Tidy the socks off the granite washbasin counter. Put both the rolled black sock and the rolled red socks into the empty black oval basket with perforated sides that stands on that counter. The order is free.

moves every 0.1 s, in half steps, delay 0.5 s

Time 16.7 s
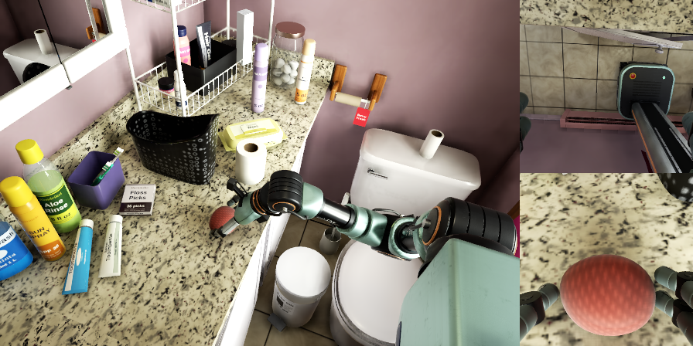C545 R489677388445579528545500589077t500450646i512545647m488544647e592667371 L477604215500600500535500594126t500575645i512426647m488426647e540536168

Rt500509499i500490499m500491499
Rt500519496i500482496m500483497
Rt500526493i500476494m500477495
R502500500t500522494i500481495
Rt500512497i500488498m500488498
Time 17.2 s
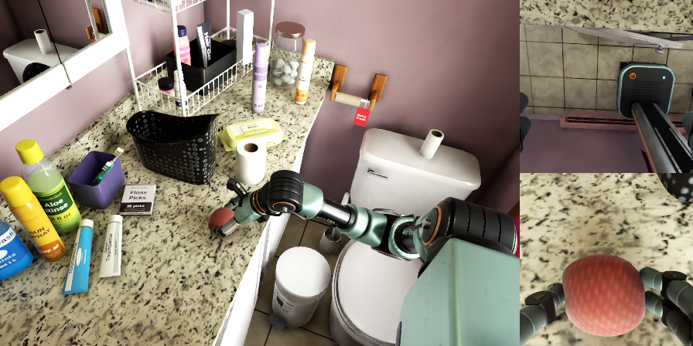C545 R489677388445579528545500589059t500459646i512535647m488536647e592667371 L477604215500600500535500594126t500575645i512426647m488426647e540536168

Rt500505500i500494500m500493500
R502500498t500502501i500497501m500496501
Rt500501501i500498501m500497501
Rt500502500m500498500
R502500500t500502500i500497500
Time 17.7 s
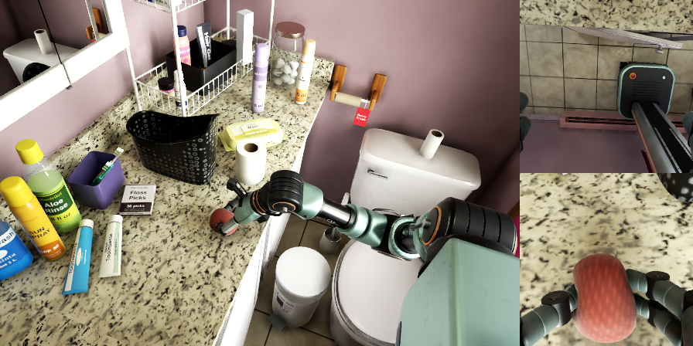C545 R489678388445579528545500589026t500476643i512518644m488521644e593667371 L477604215500600500535500594126t500575645i512426647m488426647e540536168

R502502500m500497499
R502498500498500502500t500502500i500498500
R500476500494506503500m500498499
R500446502488512503500t500502499
R491418507483518506500
